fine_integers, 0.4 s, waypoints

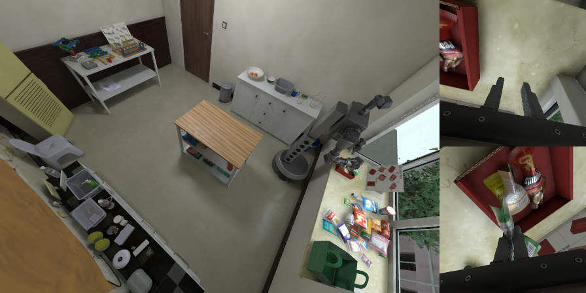R 479 -58 750, 37 19 -91, 25 92 30, 6. L 462 236 737, 30 -2 -95, -1 100 -3, 32. Base. Camera -523 -1715 2180, -24 50 -83, 80 59 12
47922,-5848,74967,4304,27380,3589,555,46245,23599,73744,-162,28316,-363,3200,0,0,0

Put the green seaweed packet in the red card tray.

46987,2281,69306,3672,29579,2124,669,46291,23538,73701,-161,28319,-365,3200,-5,-1,7
